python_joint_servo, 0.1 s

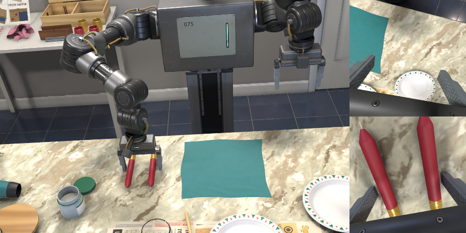R joints 105 27 -117 93 -69 12 -25, 561 -235 12, 0 0 -100, 1 -100 0, 110. L joints 143 28 -127 101 -74 43 154, 499 267 268, 0 0 -100, 0 100 0, 110. Torso joints 720. Base. Camera 1592 17 987, -80 -9 -60, -4 99 -10
right.servo_j([1.825, 0.466, -2.042, 1.621, -1.205, 0.208, -0.438])
right.gripper.move(0.110)
left.servo_j([2.491, 0.486, -2.220, 1.763, -1.291, 0.744, 2.687])
left.gripper.move(0.110)
torso.move(0.720)
base.move(0.000, 0.000, 0.000)

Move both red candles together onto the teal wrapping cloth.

right.servo_j([1.826, 0.464, -2.040, 1.622, -1.206, 0.208, -0.434])
right.gripper.move(0.092)
left.servo_j([2.491, 0.484, -2.220, 1.760, -1.292, 0.746, 2.684])
